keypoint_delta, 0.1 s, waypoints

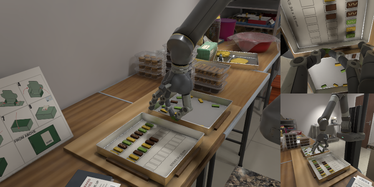R 129 508 896, -4 100 5, -69 -6 72, 8, tips 0 -17 175, 30 95 176, 0 14 177, -30 95 177. Camera 608, 0 43 90, 100 1 0

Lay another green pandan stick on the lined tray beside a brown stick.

R455515470489500510496500495t500504499i500500500m500494498r500500500
